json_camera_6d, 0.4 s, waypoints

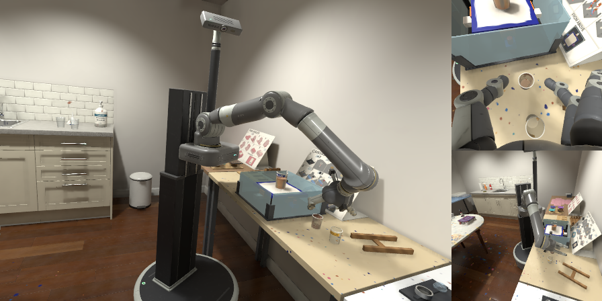R 407 236 1064, -13 54 83, 99 6 12, 73, tips 0 -49 176, 30 122 159, 0 47 178, -30 124 157. Base. Camera 516, 10 -97 -20
{"arm": {"position": [0.407, 0.236, 1.064], "rotation": [-0.020, -0.837, 0.546, 0.991, 0.057, 0.123], "gripper": 0.073, "thumb": [0.000, -0.049, 0.176], "index": [0.030, 0.122, 0.159], "middle": [0.000, 0.047, 0.178], "ring": [-0.030, 0.124, 0.157]}, "base": [0.000, 0.000, 0.000]}

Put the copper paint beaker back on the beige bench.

{"arm": {"position": [0.416, 0.180, 1.024], "rotation": [-0.018, -0.840, 0.542, 0.990, 0.060, 0.125], "gripper": 0.076, "thumb": [0.000, -0.050, 0.176], "index": [0.030, 0.125, 0.156], "middle": [0.000, 0.048, 0.178], "ring": [-0.030, 0.124, 0.157]}, "base": [0.000, 0.000, 0.000]}
